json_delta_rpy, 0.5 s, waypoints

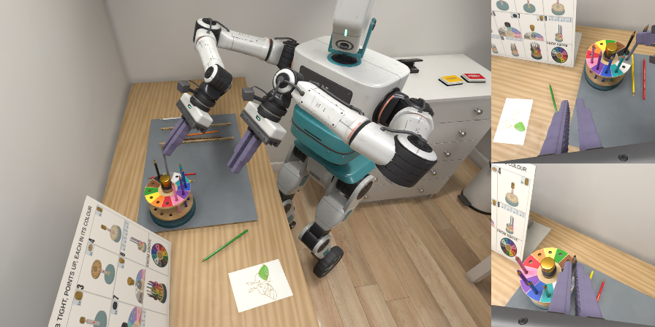R 612 -168 1062, 68 -11 -72, -16 -99 -1, 7. L 506 27 1086, 55 -10 -83, -17 -99 0, 13. Base. Camera 824 457 1640, -45 -54 -71, -78 62 2

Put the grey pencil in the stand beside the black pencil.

{"right": {"position": {"x": -0.5, "y": 0.7, "z": -24.6}, "rotation": {"roll": 0.0, "pitch": 0.0, "yaw": 0.1}, "grip": 0.00}, "left": {"position": {"x": 0.0, "y": 0.1, "z": 0.0}, "rotation": {"roll": 0.0, "pitch": 0.1, "yaw": 0.1}}}
